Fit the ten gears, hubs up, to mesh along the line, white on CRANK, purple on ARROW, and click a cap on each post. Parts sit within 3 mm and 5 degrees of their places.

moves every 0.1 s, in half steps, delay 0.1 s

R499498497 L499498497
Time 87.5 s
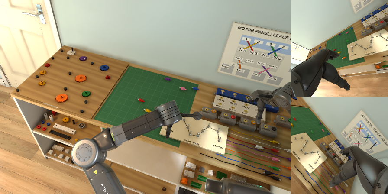C546 R622683412500600500505500600096t515488623i521606624m504606625r487607622l472604602e671675342 L531699403500600500495500400096t515512623i521394624m504394625r487393622l472396602e460679355

hold
Li501500500r500511501l500502501
Li502500500m501500500r500542494l502524507
Li502500500m502500500r502563467l506554496
Lr503550448l507560468
Ll505537455
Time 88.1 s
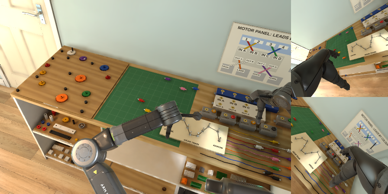C546 R622683412500600500505500600096t515488623i521606624m504606625r487607622l472604602e671675342 L531699403500600500495500400096t515512623i523394624m506394625r489457590l477451597e460679355

Ll501510465
Ll500500486
Lr500499495l500499494
B500502498
B500508493
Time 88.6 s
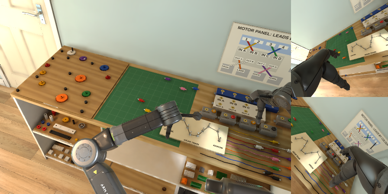C546 R622683412500600500505500600096t515488623i521606624m504606625r487607622l472604602e671675342 L531699403500600500495500400096t515512623i523394624m506394625r490460567l479461560e460679355

B501516486
B501524479
B502532473
B503539466
B503545460
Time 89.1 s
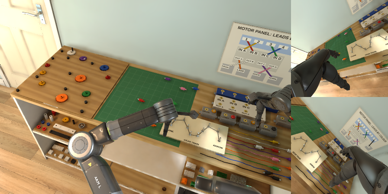C546 R620683408500600500514500599096t515488623i521606624m504606625r487607622l472604602e662675334 L528699407500600500487500401096t515512623i523394624m506394625r490460566l479461560e453680365

B504551455
B504555451
B505560447
B505564443
B506567441
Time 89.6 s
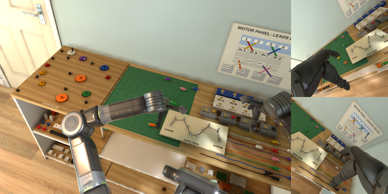C546 R614683400500600500532500595096t515488623i521606624m504606625r487607622l472604602e642675319 L524699415500600500469500405096t515512623i523394624m506394625r490460566l479461560e442679389

B507569439
B507570438
B506570438
B506569438
B506566441
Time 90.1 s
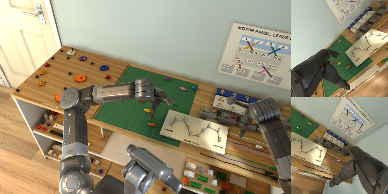C546 R605683392500600500553500585096t515488623i521606624m504606625r487607622l472604602e613676307 L520699428500600500448500415096t515512623i523394624m506394625r490460566l479461560e435679421

B506563444
B505560447
B504556450
B504551456
B503545461
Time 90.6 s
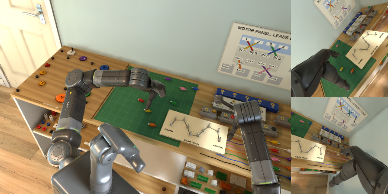C546 R596683387500600500568500573096t515488623i521606624m504606625r487607622l472604602e588676302 L520699439500600500432500427096t515512623i523394624m506394625r490460566l479461560e435679448

B502537467
B502530472
B502524479
B501515487
B500507494
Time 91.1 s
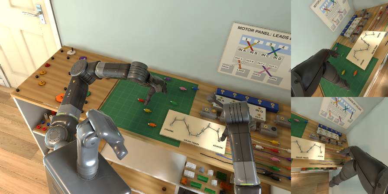C546 R591683386500600500575500566096t515488623i521606624m504606625r487607622l472604602e575676301 L521699444500600500426500433096t515512623i523394624m506394625r490460566l479461560e437679461

hold
hold
hold
hold
hold
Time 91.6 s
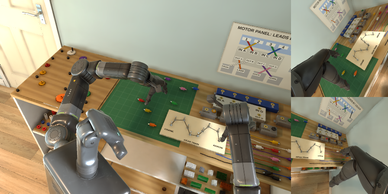C546 R591683385500600500575500566096t515488623i521606624m504606625r487607622l472604602e575675301 L521699443500600500425500433096t515512623i523394624m506394625r490460566l479461560e437679461

L489500510t500496501i500507501m500504500
L481502523500498500500t500491501i500512501m500509500
L464508546500492500500t500489501i501514501m500512500
L448514567500488500500t500487500i501512500m500512500
L435518584500482500500t500488500i500511500m500512500
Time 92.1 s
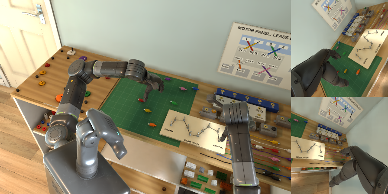C546 R591683385500600500575500566096t515488623i521606624m504606625r487607622l472604602e575675301 L515701452500600500428500430076t515500624i524410626m506406625r490460566l479461560e429682463

L427520593500480500500t500488500i500511500m500512500
L424520594500478500500t500487500i500511500m500512500e418524503
L421520592500476500500t500488500i500510500m500512500e421522498
L417520590502472501500t500491500i500505500m500505500e423520494
L416520584502472501500t500498500i500503500m500505500
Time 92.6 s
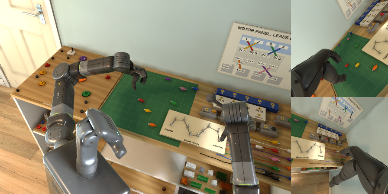C546 R591683385500600500575500566096t515488623i521606624m504606625r487607622l472604602e575675301 L496706475500600499443499418041t515481624i524426626m506424625r490460566l479461560e410689463

L411522581502472501500t500498500m500503500
L409522577501470498500i500503500r500500499
L401524570500470500500i500501500r499500500
L398524564500470500500t500498500i500501500m500502500r500500499
L393522553502470501500t500499500i500499500m501501500r500500501
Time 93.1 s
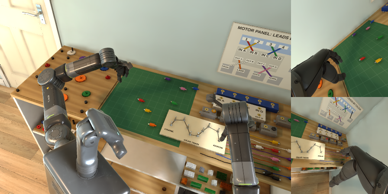C546 R591683385500600500575500566096t515488623i521606624m504606625r487607622l472604602e575676301 L473713493500600499465499406036t515480624i524428626m506427625r490460566l478461560e392695459

L390522547502470501500r501500500
L385522536502470501500r500500501
L383522528500470500500
L383522516500470500500
L380522510500470500500
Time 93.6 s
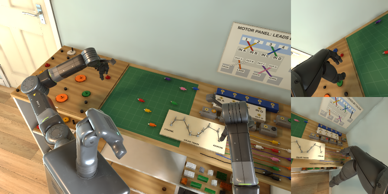C546 R591683385500600500575500566096t515488623i521606624m504606625r487607622l472604602e575676301 L445719502501600500490500400036t515479624i524428626m507428625r490460567l479461560e374700449

L380522502502472501500r500500499
L380522495500474500500
L380520491499476502500e436518433
L381520486499478502500e442522430
L381518482500478500500e445522425
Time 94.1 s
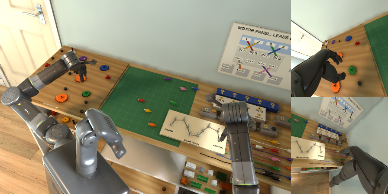C546 R591683385500600500575500566096t515488623i521606624m504606625r487607622l472604602e575676301 L415725501500600500512500401036t515479624i524428626m507428625r490460566l479461560e358703433

L383520478500480500500e451520424
L398514478e459520429
L417512481502494501500
L434508484
L451502488
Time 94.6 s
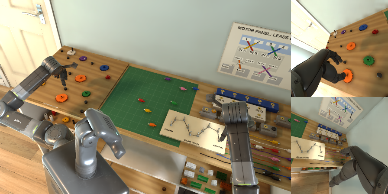C546 R591683385500600500575500566096t515488623i521606624m504606625r487607622l472604602e575676301 L392729497500600500522500402036t515479624i524428626m507428625r490460566l479461560e348708416

L465498492
L475496494
L483498494
L489498495
hold
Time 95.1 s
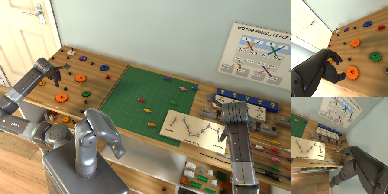C546 R591683385500600500575500566096t515488623i521606624m504606625r487607622l472604602e575676301 L386729495500600500522500402036t515479624i524428626m507428625r490460566l479461560e347709412

L498496499
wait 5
L502496497
hold
L502496497
hold
hold
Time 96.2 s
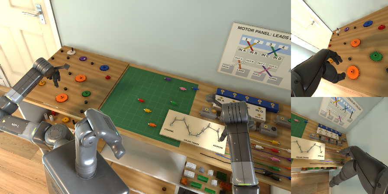C546 R591683385500600500575500566096t515488623i521606624m504606625r487607622l472604602e575676301 L385729495500600500522500402036t515479624i524428626m507428625r490460566l479461560e347709411

L501506498
L501520498
L501544498e498510489
L501560498e495512482
L501568498e496512483
L501564498e497506486
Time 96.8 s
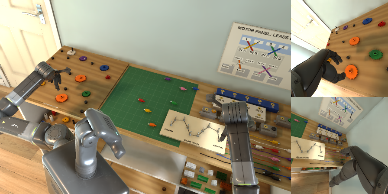C546 R591683385500600500575500566096t515488623i521606624m504606625r487607622l472604602e575675301 L385738495500600500522500402036t515479624i524428626m507428625r490460566l479461560e346710408

L501552498e500504493
L501540498500500500500e498506492
L499530497
L501524498
L501516498
